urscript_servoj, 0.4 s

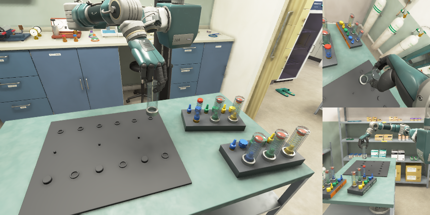R joints 121 82 -110 105 91 -62 8, 520 -360 255, 1 -1 -100, 97 26 1, 28, tips 15 25 124, 24 68 125, 6 67 125, -10 43 56, -22 42 51. Torso joints 732. Base. Camera 952 -562 501, -72 39 -57, 45 89 4
servoj([2.1060, 1.4321, -1.9213, 1.8316, 1.5856, -1.0805, 0.1455])
rq_move(181)
set_thumb([0.015, 0.025, 0.124])
set_index([0.024, 0.068, 0.125])
set_middle([0.006, 0.067, 0.125])
set_ring([-0.010, 0.043, 0.056])
set_little([-0.022, 0.042, 0.051])
set_torso([0.732])
set_base([0.000, 0.000, 0.0000])

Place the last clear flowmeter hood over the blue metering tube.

servoj([2.1294, 1.2812, -1.9126, 1.9021, 1.7460, -1.0606, 0.0428])
rq_move(220)
set_thumb([0.017, 0.047, 0.118])
set_index([0.022, 0.057, 0.123])
set_middle([0.006, 0.056, 0.122])
set_base([0.000, 0.000, -0.0001])
